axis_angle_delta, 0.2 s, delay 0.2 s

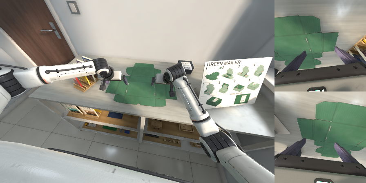R 628 -70 862, 56 4 -83, -7 100 0, 128. L 596 253 853, 51 4 -86, -12 99 -3, 128. Base. Head 11 49. Camera 147 15 1314, 64 13 -75, 19 -98 0

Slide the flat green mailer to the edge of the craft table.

right position: 0.0 0.0 0.0
left position: 1.1 -2.3 0.9; rotation: 0.39 -0.65 -0.65 4.8
base: 0.0 0.0 0.0
